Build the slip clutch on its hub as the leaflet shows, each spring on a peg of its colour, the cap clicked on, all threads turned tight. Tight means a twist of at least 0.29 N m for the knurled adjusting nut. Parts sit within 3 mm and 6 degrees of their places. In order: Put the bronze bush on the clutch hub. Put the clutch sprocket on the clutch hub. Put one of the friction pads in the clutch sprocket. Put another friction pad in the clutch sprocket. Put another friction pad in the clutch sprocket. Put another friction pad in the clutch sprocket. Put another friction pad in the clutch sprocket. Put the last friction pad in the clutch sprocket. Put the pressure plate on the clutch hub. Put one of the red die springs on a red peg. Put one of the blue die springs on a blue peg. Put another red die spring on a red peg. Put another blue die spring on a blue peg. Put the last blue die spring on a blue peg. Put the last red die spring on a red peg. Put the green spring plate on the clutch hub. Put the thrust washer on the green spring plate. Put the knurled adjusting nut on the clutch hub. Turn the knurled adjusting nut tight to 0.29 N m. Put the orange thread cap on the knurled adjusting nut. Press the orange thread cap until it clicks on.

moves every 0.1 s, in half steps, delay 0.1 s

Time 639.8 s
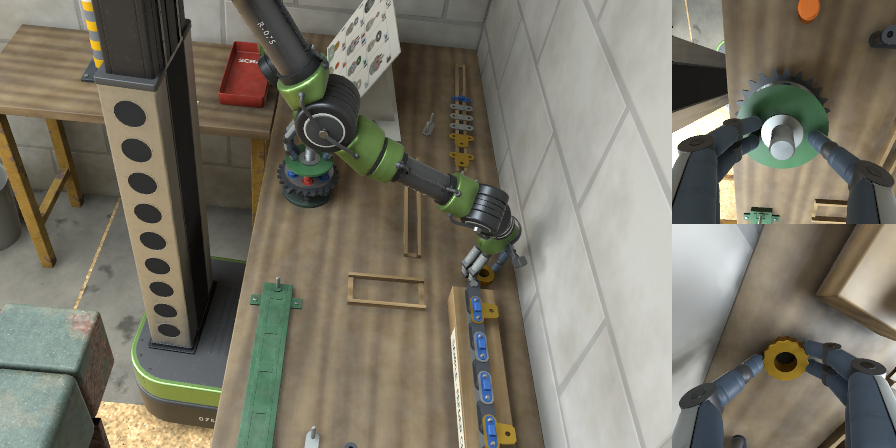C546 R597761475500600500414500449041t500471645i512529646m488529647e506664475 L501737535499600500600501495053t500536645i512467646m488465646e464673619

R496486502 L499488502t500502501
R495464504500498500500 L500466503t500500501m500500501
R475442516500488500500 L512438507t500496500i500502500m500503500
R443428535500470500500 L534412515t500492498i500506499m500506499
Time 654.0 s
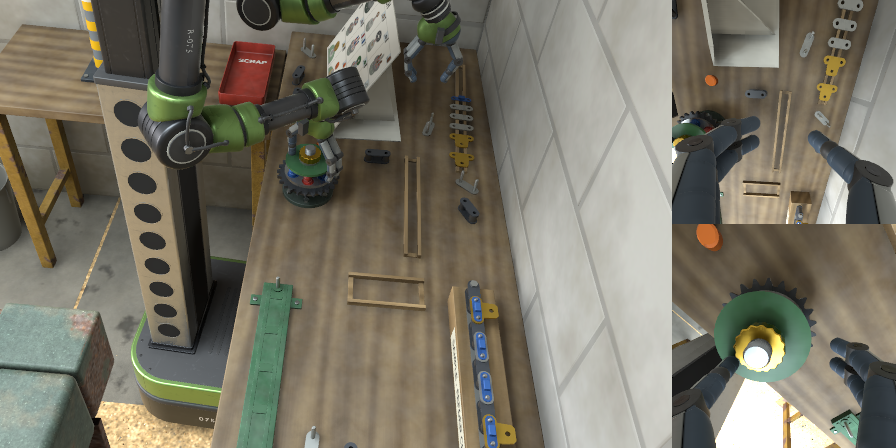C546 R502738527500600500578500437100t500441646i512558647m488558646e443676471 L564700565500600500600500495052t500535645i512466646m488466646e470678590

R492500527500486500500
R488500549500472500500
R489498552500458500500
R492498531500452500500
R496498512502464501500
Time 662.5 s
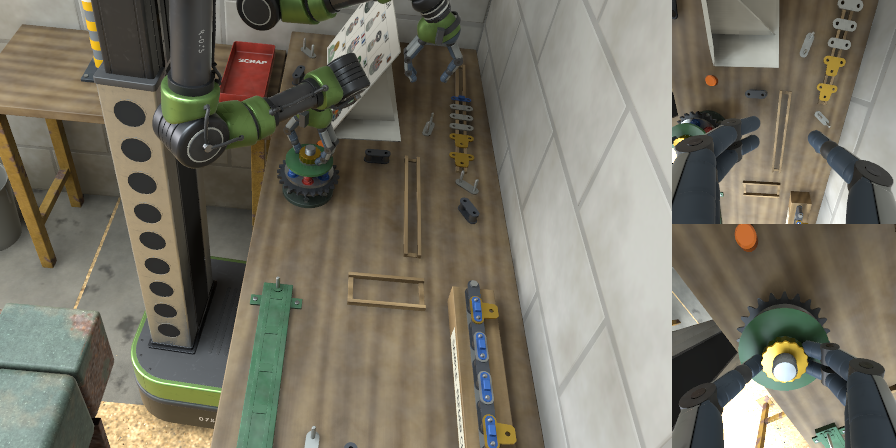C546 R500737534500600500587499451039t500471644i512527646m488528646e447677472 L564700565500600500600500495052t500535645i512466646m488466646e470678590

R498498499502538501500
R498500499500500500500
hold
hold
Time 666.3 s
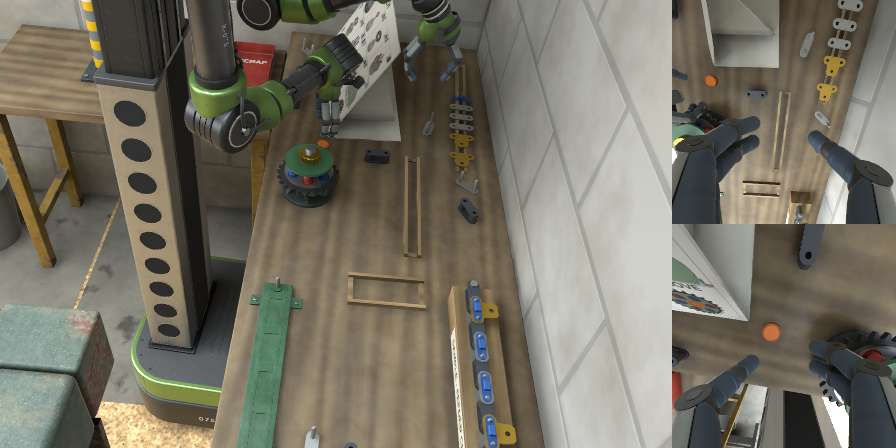C546 R509745572499600499522500402054t500464645i512535647m488534646e462677486 L564700565500600500600500495052t500535645i512466646m488466646e470678590

R501560518
R499536504
hold
hold
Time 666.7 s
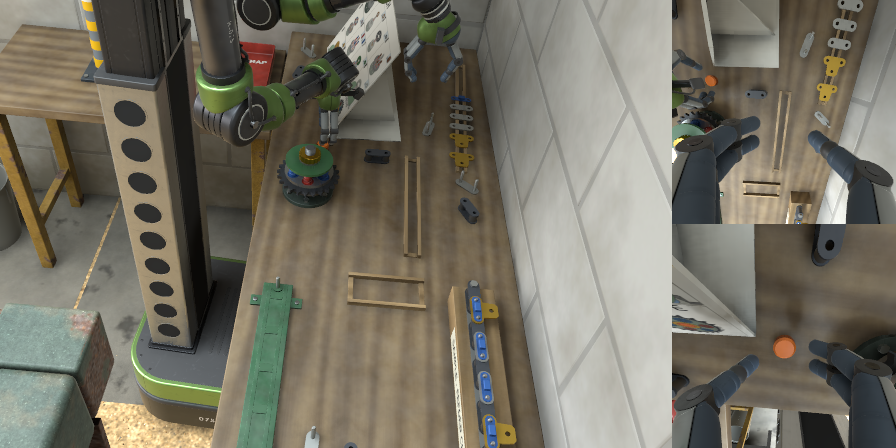C546 R509753574500600500517500401054t500464645i512535647m488534646e463677488 L564700565500600500600500495052t500535645i512466646m488466646e470678590

hold
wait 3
Rt500505500i500495500m500496501
hold
Rt500505500i500494500m500495500
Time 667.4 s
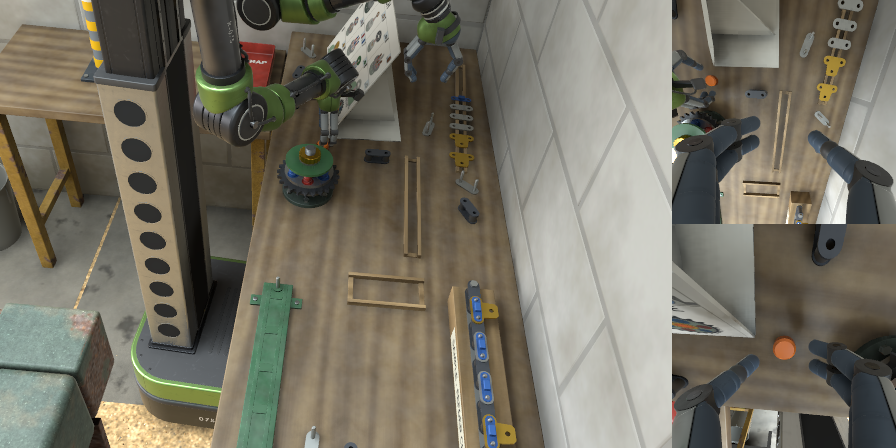C546 R509753574500600500517500401050t500466646i512533647m488533647e463677488 L564700565500600500600500495052t500535645i512466646m488466646e470678590

Ri500497499m500498499
Rt500510497i500492498m500492498
Rt500503499i500497499m500498499
R497508500t500508498i500493499m500494499
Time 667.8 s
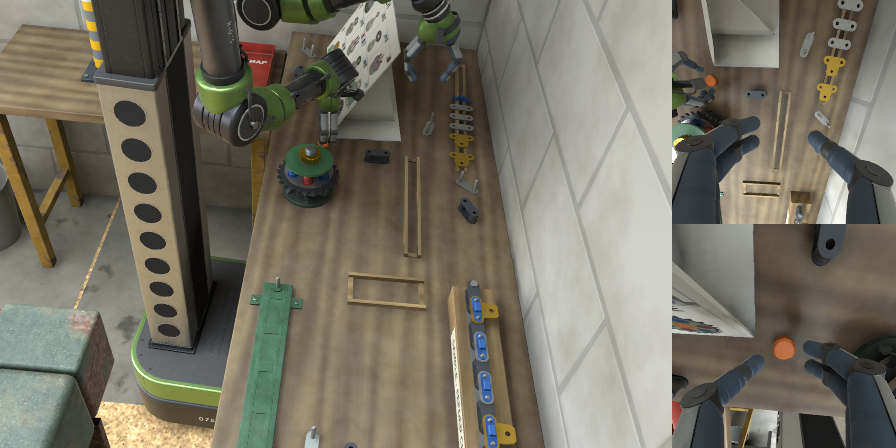C546 R509753574500600500517500401036t500474644i512526646m488527646e463677488 L564700565500600500600500495052t500535645i512466646m488466646e470678590

R494526501500498500500t500496501i500502501m500502501
R494540501500496500500i500503501
R494548501
R496540499t500498501
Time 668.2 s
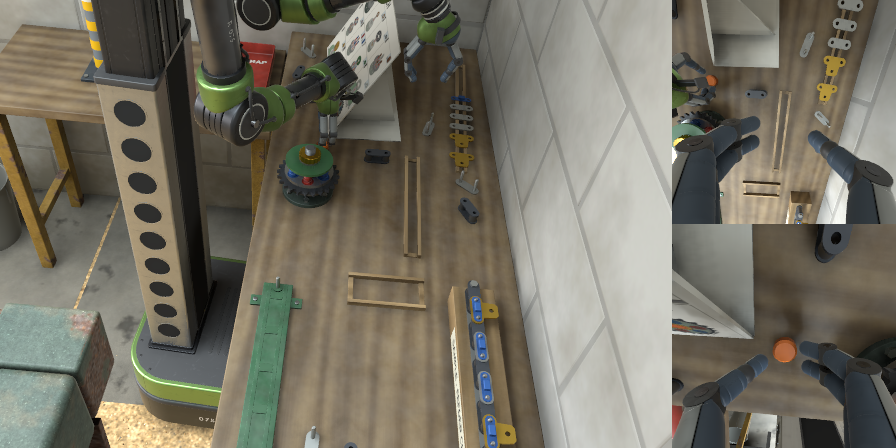C546 R509757574500600500518500402038t500472645i512527646m488527646e464677489 L564700565500600500600500495052t500535645i512466646m488466646e470678590

hold
R498510499
hold
hold
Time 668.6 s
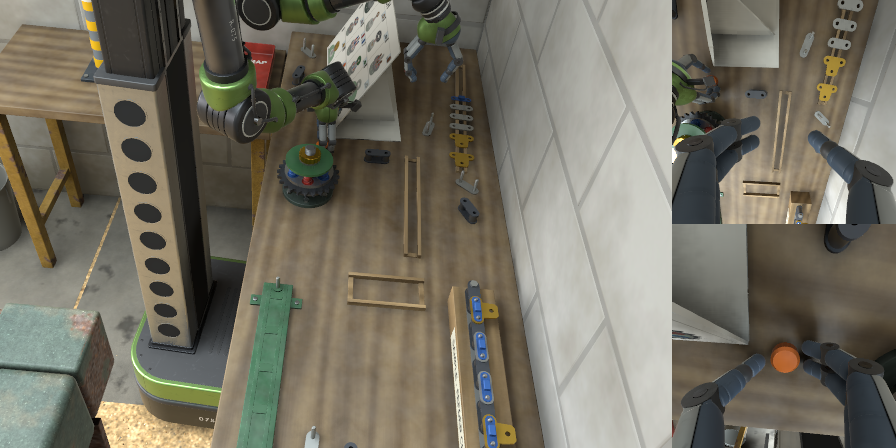C546 R508761574500600500519500402040t500471646i512528647m488528646e465677490 L564700565500600500600500495052t500535645i512466646m488466646e470678590

hold
Rt500505500i500495500m500496500
hold
Rt500505500i500495500m500496500
Rt500505500i500495500m500496500
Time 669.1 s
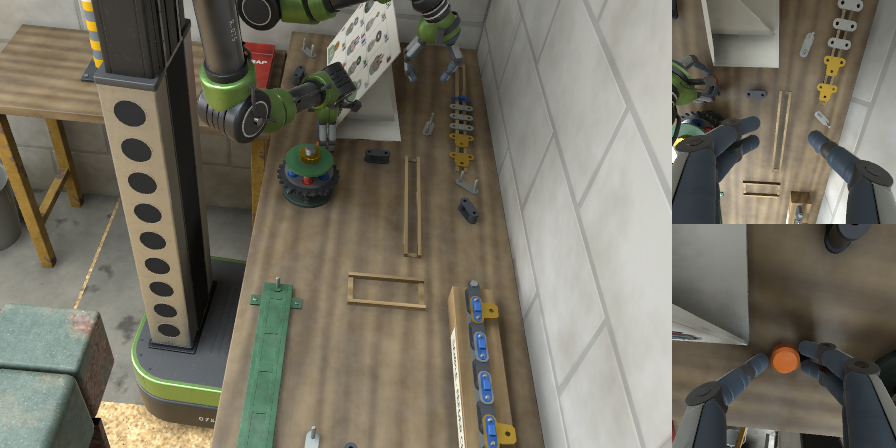C546 R508762574500600500519500402031t500475646i512523646m488525646e465677490 L564700565500600500600500495052t500535645i512466646m488466646e470678590

Rt500505500i500495500m500496500
Rt500505500i500495500m500496500
Rt500500499i500501500m500496500
Rt500510496i500493497m500493498
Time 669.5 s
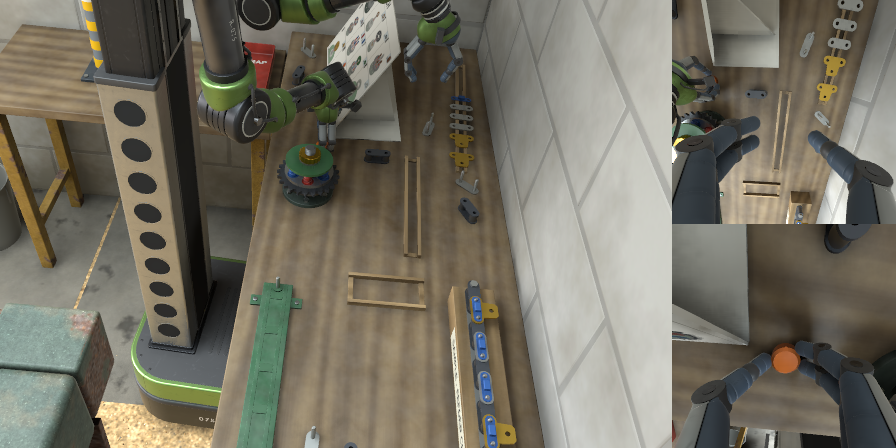C546 R508761574500600500519500402026t500478646i512521647m488522647e465677490 L564700565500600500600500495052t500535645i512466646m488466646e470678590

Rt500520491i500485494m500486495
Rt500524489i500482493m500483493
R498486499t500518493i500485495m500486495
R498464496
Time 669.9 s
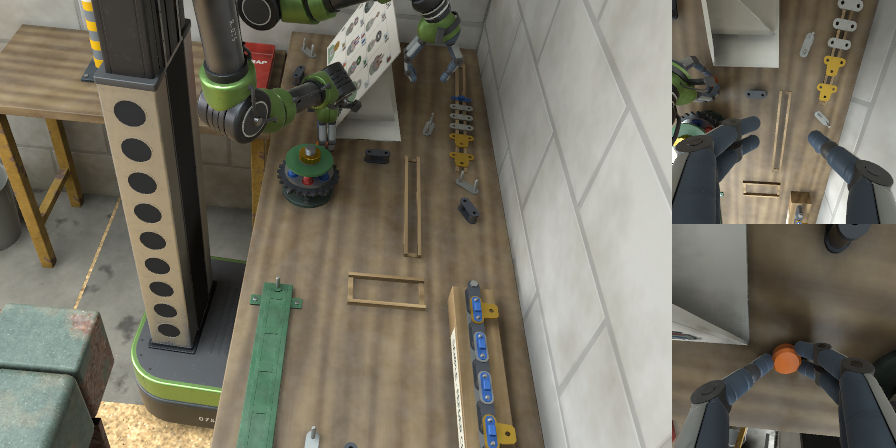C546 R508761574500600500519500402022t500481644i512520646m488521646e465677490 L564700565500600500600500495052t500535645i512466646m488466646e470678590

R496436482m500485495
R490410457500502500500
R483392432500504500500
R479384412t500520492i500482494m500482493
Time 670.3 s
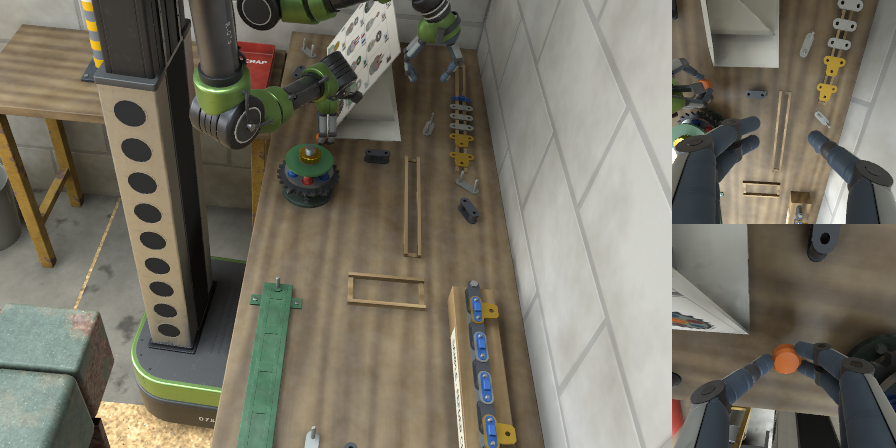C546 R507749569500600501518501402022t500481644i512520646m488521646e460678483 L564701565500600500600500495052t500535645i512466646m488466646e470678590

R479384399500506500500t500523490i500480492m500480492
R477384395t500524490i500479492m500479492
R476384392497506500500
R476384392497506500500
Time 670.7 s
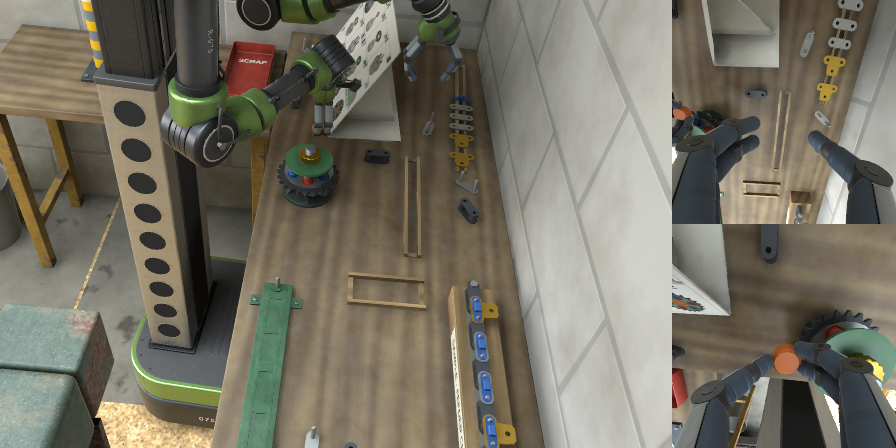C546 R504730553500600501515501401022t500481644i512519646m488521646e449677471 L564700565500600500600500495052t500535645i512466646m488466646e470678590

R477412395497506500500
R478462403
R481512426497504500500
R487544455
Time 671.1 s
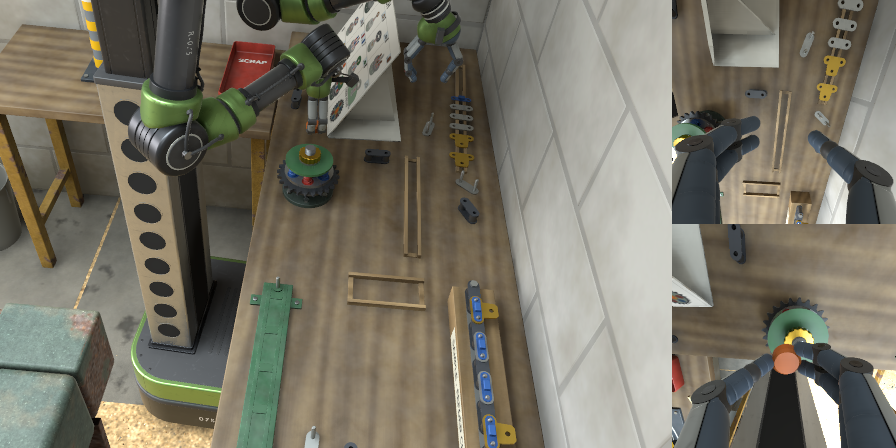C546 R501721537500600501512501401022t500481644i512519646m488521646e438674463 L564700565500600500600500495052t500535645i512466646m488466646e470678590

R494546481
R498532493
hold
hold
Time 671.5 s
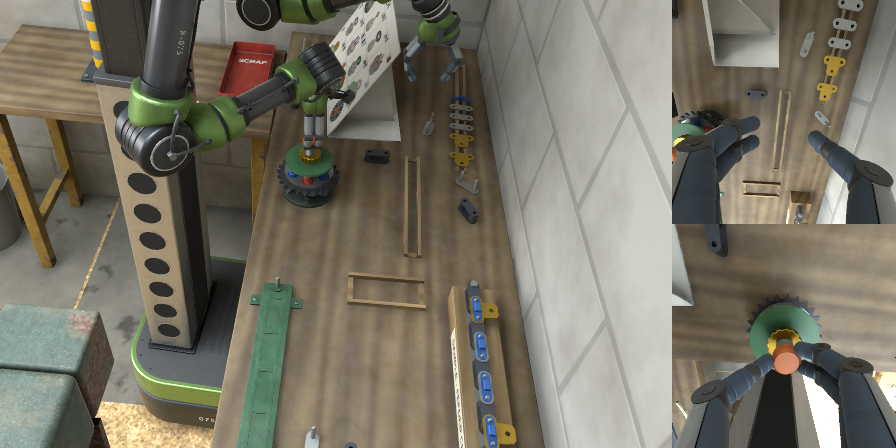C546 R500727535500600500512500401022t500481644i512519646m488521646e436673462 L564700564500600500600500495052t500535645i512466646m488466646e470678590

hold
hold
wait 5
R500504503t500523490m500478491
R501510506503500500500
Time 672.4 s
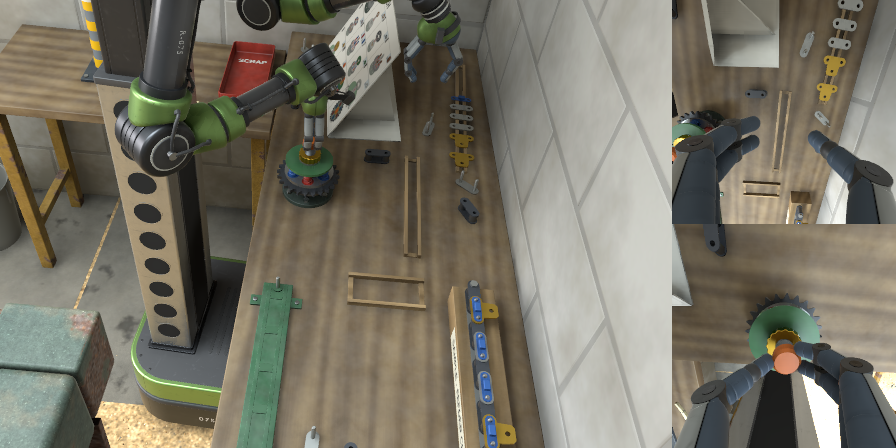C546 R501727534500600500512500401022t500481644i512519646m488521646e436673462 L564700565500600500600500495052t500535645i512466646m488466646e470678590

R501514506
R500516503
R499516502
R497516500
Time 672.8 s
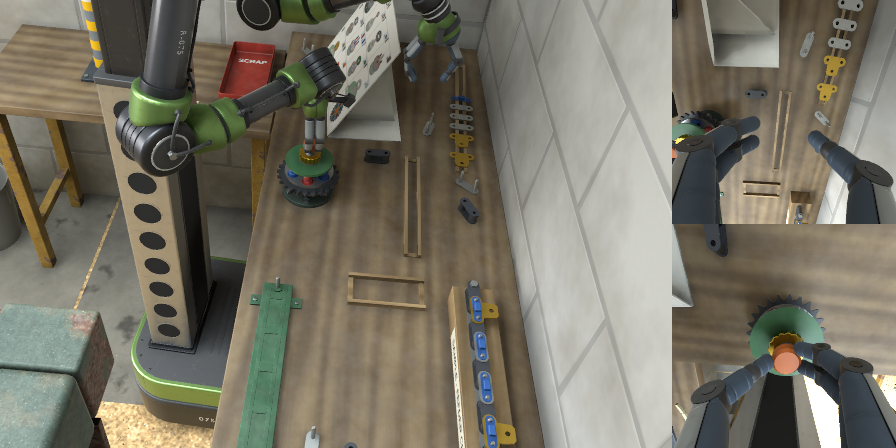C546 R501729535500600501512501401022t500481644i512519646m488521646e436673463 L564700565500600500600500495052t500535645i512466646m488466646e470678590

R497518500
R497518500
R499514502
R499516502
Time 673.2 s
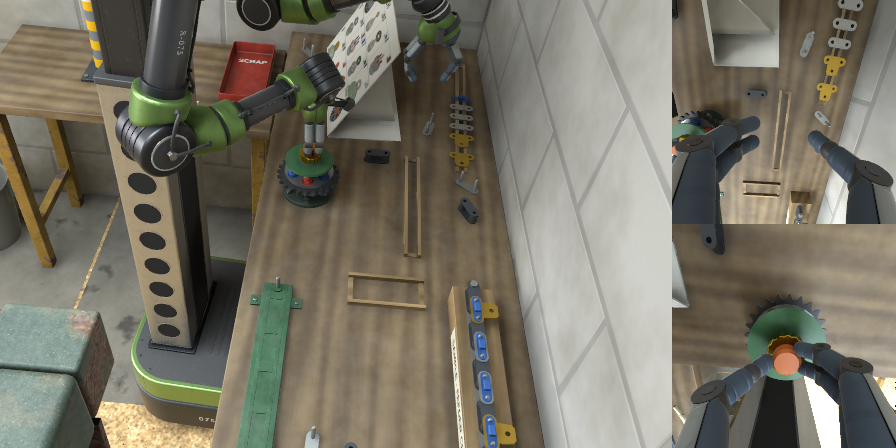C546 R501731535500600501512501401021t500481644i512519646m488521646e436673463 L564700564500600500600500495052t500535645i512466646m488466646e470678590

R499518502
R497522500
hold
Rt500524489i500481493m500481494
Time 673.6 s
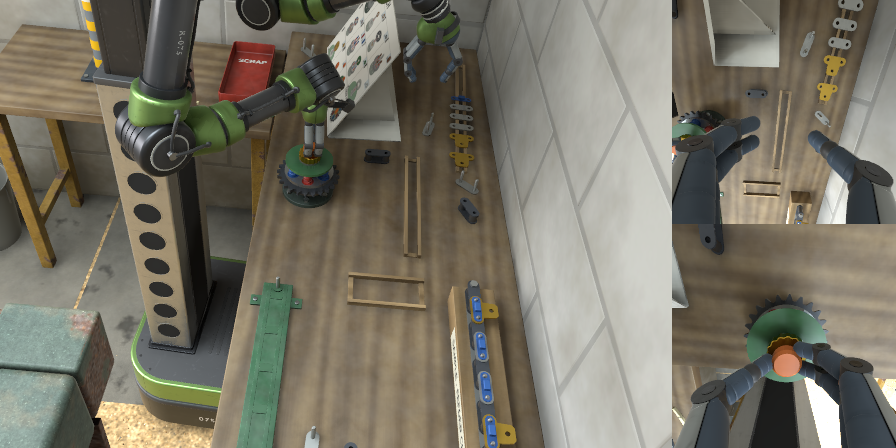C546 R501732535500600501512501401021t500482644i512519645m488520645e436673463 L564700564500600500600500495052t500535645i512466646m488466646e470678590

R497510500
R497502500
R497500500
hold
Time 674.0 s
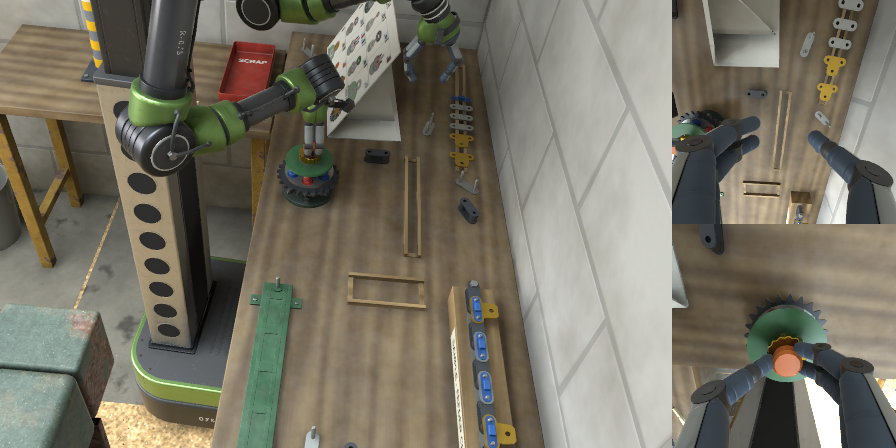C546 R501732535500600501512501401021t500482643i512519645m488521646e436673463 L564700565500600500600500495052t500535645i512466646m488466646e470678590

hold
hold
R497500500
hold
hold
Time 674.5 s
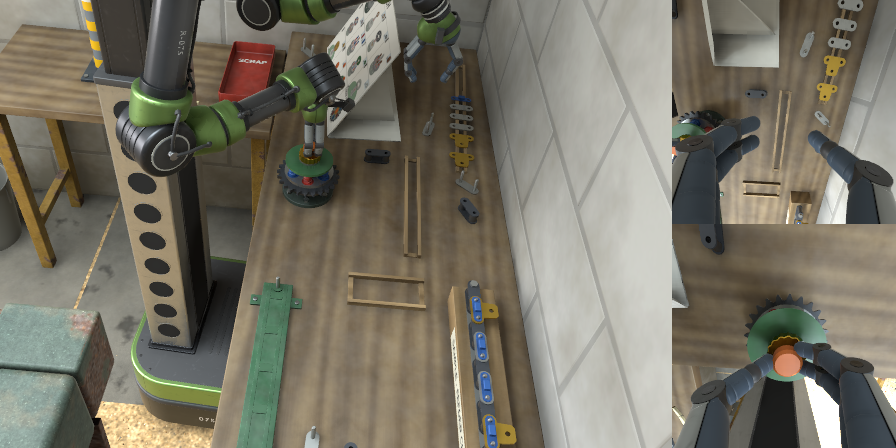C546 R501732535500600501512501401021t500482643i512519646m488521646e436673463 L564700564500600500600500495052t500535645i512466646m488466646e470678590

hold
R497500500
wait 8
Rt500513495i500488496m500488496
Rt500501500i500499500m500499500
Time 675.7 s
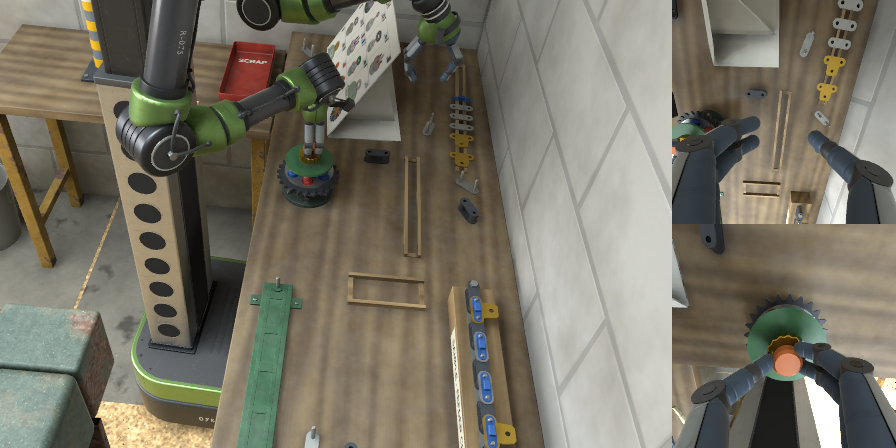C546 R501732535500600501512501401021t500482643i512519646m488521646e436673463 L564700564500600500600500495052t500535645i512466646m488466646e470678590

Rt500499500i500501500m500501500
Rt500498500i500502500m500502500
Ri500502500m500502500
hold
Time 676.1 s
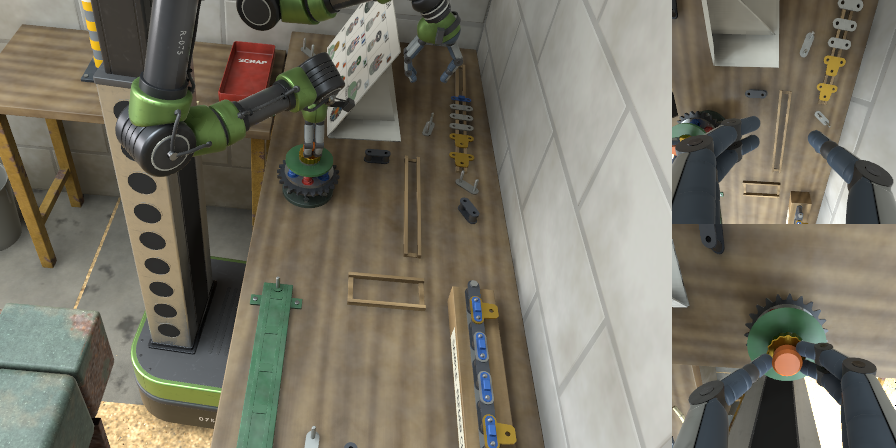C546 R501732535500600501512501401027t500479644i512522646m488524646e436673463 L564700565500600500600500495052t500535645i512466646m488466646e470678590

R500492500
R500480500498500499500
R498470506
R494470518
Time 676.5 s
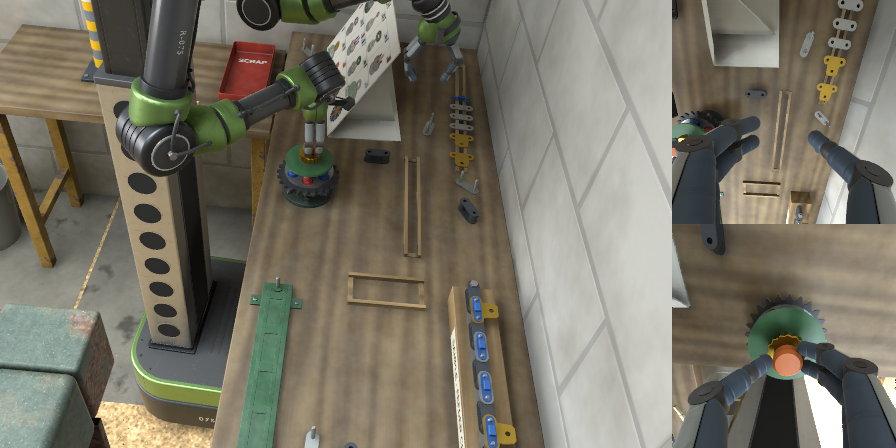C546 R501730535500600500512500401027t500479644i512523646m488525646e436673463 L564700565500600500600500495052t500535645i512466646m488466646e470678590

R491478528
R492494531
R494506525
R496514515
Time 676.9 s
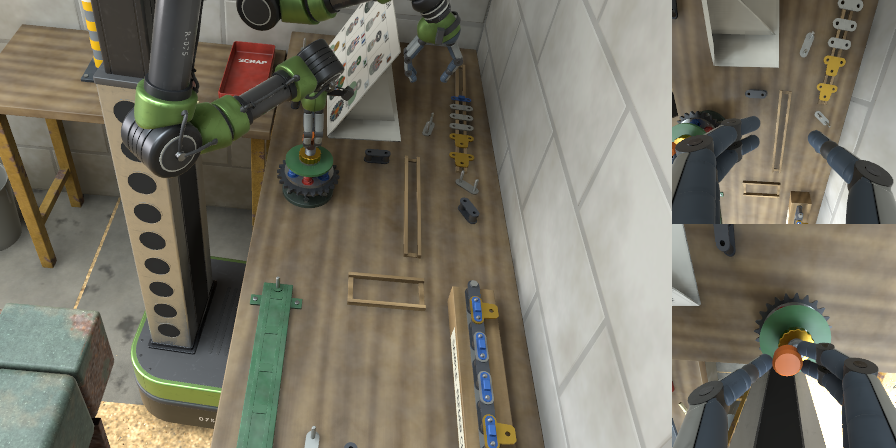C546 R500728540500600500512500401027t500479644i512523646m488525646e439674463 L564700565500600500600500495052t500535645i512466646m488466646e470678590

R497516508
R497516500
R497516500
R497520500
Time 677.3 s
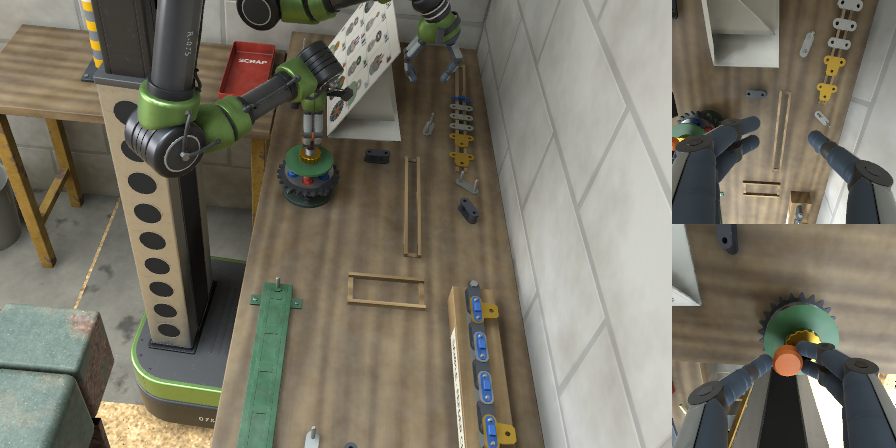C546 R500729540500600500512500401027t500479644i512523646m488525646e440674463 L564700564500600500600500495052t500535645i512466646m488466646e470678590

R497524500
hold
Ri500499501
Rm500500502
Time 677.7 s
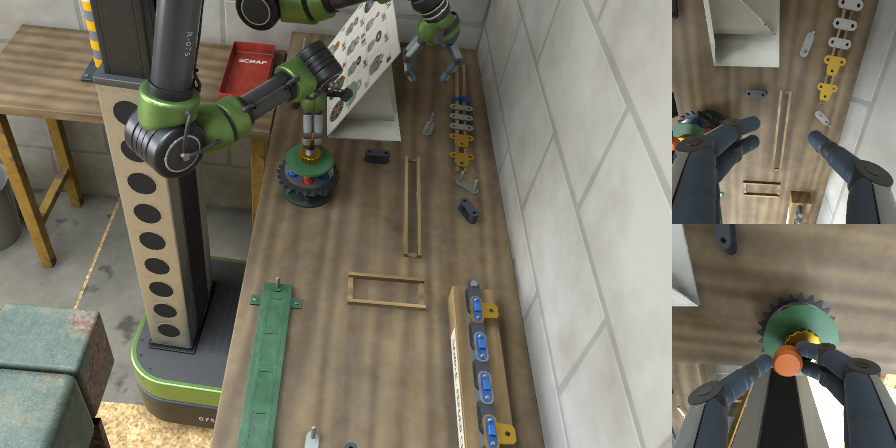C546 R500730540501600499511499401027t500479644i512523645m488525644e440674463 L564700564500600500600500495052t500535645i512466646m488466646e470677590

R497518500i500500502
R497510500m500500503
R497500500
R497494500
